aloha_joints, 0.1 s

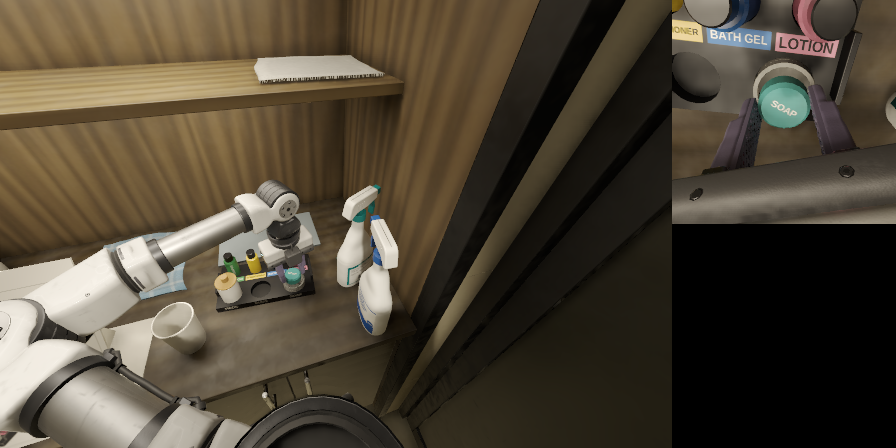R joints -67 96 87 123 84 89 101, 644 36 140, 1 0 -100, 40 -92 1, 41. Torso joints 644. Base. Camera 253 -13 643, 74 -12 -67, -16 -99 0
[-1.169, 1.670, 1.515, 2.145, 1.460, 1.557, 1.756, 0.37, 0.644, 0.000, 0.000, 0.000]

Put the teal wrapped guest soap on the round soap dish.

[-1.169, 1.663, 1.528, 2.147, 1.472, 1.550, 1.755, 0.34, 0.644, 0.000, 0.000, 0.000]
